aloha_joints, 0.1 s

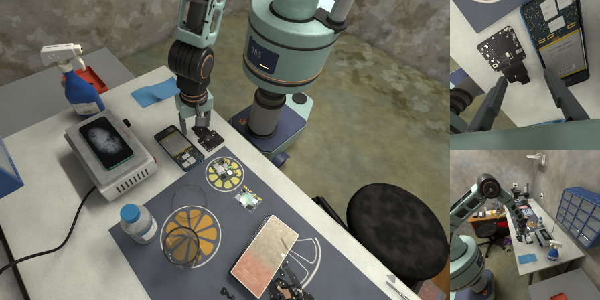R joints -8 50 6 103 -10 27 -55, 558 114 31, 0 0 -100, 97 -26 0, 60. Torso joints 129. Camera 804 466 579, -40 -37 -84, -75 66 7
[-0.134, 0.866, 0.104, 1.806, -0.177, 0.479, -0.953, 0.75, 0.129]

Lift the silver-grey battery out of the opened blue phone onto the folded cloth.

[-0.177, 0.891, 0.030, 1.727, -0.056, 0.522, -0.721, 0.81, 0.129]
